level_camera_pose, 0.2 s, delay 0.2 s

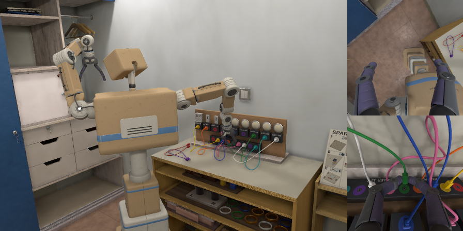R 369 661 1824, 19 92 34, -78 -7 63, 7, tips 0 -12 146, 0 12 146. L -518 153 1709, -4 99 15, 95 -1 30, 126, tips 0 75 146, 0 -74 147. Base. Camera 741, -1 23 97, 100 5 0
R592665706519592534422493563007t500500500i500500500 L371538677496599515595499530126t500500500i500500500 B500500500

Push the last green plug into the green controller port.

R592665706519592534422493562000t500514494i500483492
